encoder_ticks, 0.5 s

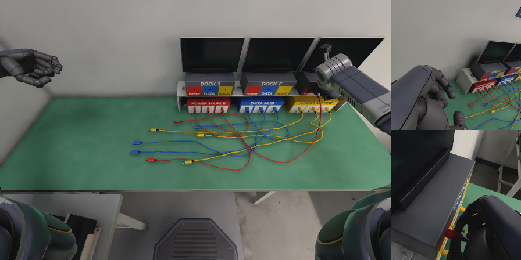R joints 54 84 -91 59 46 -68 111, 644 -516 947, 44 6 -90, 5 -100 -4, 2, tips 16 35 106, 18 57 109, 6 45 63, -10 43 56, -22 42 51. L joints 66 72 -35 61 106 -103 8, 478 385 1140, -16 -81 -56, -98 19 0, 12, tips 18 -28 107, 17 -66 108, 6 -43 74, -10 -40 66, -21 -39 59. Torso joints 559. Base. Head 0 54. Camera 104 1 1411, 59 0 -81, 0 -100 0
2664,3004,1013,2723,2573,1274,3315,2,16,35,106,18,57,109,6,45,63,-10,43,56,-22,42,51,2803,2865,1651,2745,3259,878,2140,12,18,-28,107,17,-66,108,6,-43,74,-10,-40,66,-21,-39,59,559,0,0,2048,2049,2662

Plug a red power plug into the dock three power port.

2690,3006,997,2764,2556,1285,3316,7,17,32,106,18,62,109,6,45,64,-10,42,57,-22,42,51,2806,2863,1652,2751,3260,877,2141,12,18,-28,107,18,-66,108,6,-44,74,-10,-40,66,-21,-40,59,560,0,0,2049,2047,2661
